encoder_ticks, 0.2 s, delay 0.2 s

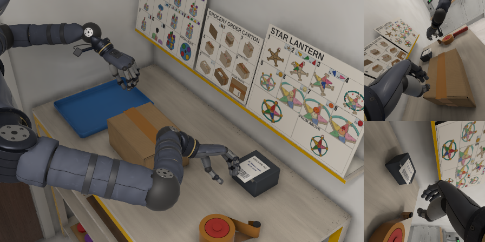R joints 71 34 -99 93 12 -82 61, 637 -235 978, 23 -60 -77, 97 12 19, 30, tips 15 24 124, 21 69 125, 4 70 126, -12 70 122, -27 73 109. L joints 43 65 -47 103 104 -50 -41, 522 240 1059, 13 -23 -97, -47 84 -26, 10, tips 15 -34 124, 21 -59 126, 4 -60 125, -12 -60 122, -27 -62 109. Torso joints 810. Base. Camera 29 -1054 1993, 38 68 -62, 88 -48 0
2859,2438,927,3104,2179,1120,2742,30,15,24,124,21,69,125,4,70,126,-12,70,122,-27,73,109,2536,2789,1518,3221,3232,1482,1577,10,15,-34,124,21,-59,126,4,-60,125,-12,-60,122,-27,-62,109,810,0,0,2048

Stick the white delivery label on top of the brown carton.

2745,2490,914,3093,1769,1284,3144,31,15,23,124,21,70,125,4,70,126,-12,70,122,-27,73,109,2537,2790,1519,3221,3232,1481,1578,11,15,-34,124,21,-59,125,4,-60,125,-12,-61,122,-27,-62,109,809,0,0,2048
